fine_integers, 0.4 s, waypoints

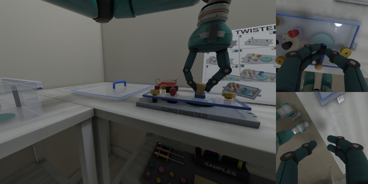R 364 -152 148, 1 0 -100, 90 -43 0, 23, tips 0 -21 146, 12 20 147, -12 19 146. L 483 17 64, -3 2 -100, 7 -100 -3, 9, tips 0 14 146, 12 -11 147, -12 -12 147. Base. Head 28 12. Camera 169 44 101, 86 46 -21, 47 -88 0
36440,-15208,14831,-26536,-16815,-134,2302,0,-2057,14561,1151,1981,14679,-1152,1928,14633,48332,1711,6363,-31136,-1172,419,878,0,1441,14559,1151,-1143,14661,-1151,-1151,14651,0,0,0,4891,2080

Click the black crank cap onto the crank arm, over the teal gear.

36465,-15179,14845,-26536,-16815,-132,2331,0,-2066,14557,1151,1973,14677,-1151,1941,14625,48294,1786,7497,-31137,-1172,423,1941,0,1845,14561,1151,-1792,14655,-1152,-1793,14643,12,-17,-1,4886,2081
